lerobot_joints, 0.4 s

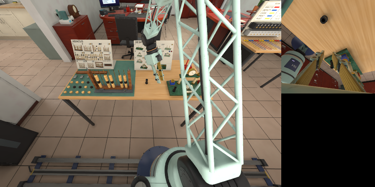R joints -12 40 104 -19 60 -23, 675 42 867, -31 -35 -89, 74 -67 1, 38. Torso joints 24. Base. Camera 55 211 1447, 62 1 -79, 1 -100 0
{"j1.pos": -12.0, "j2.pos": 40.1, "j3.pos": 103.9, "j4.pos": -18.7, "j5.pos": 60.3, "j6.pos": -22.9, "grip.pos": 22, "t1.pos": 23.9, "forward.pos": 0.0, "left.pos": 0.0, "turn_left.pos": 0.0}

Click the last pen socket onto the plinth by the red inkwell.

{"j1.pos": -11.5, "j2.pos": 36.7, "j3.pos": 106.7, "j4.pos": -6.4, "j5.pos": 46.2, "j6.pos": -21.5, "grip.pos": 22, "t1.pos": 23.8, "forward.pos": 0.0, "left.pos": -0.1, "turn_left.pos": 0.0}
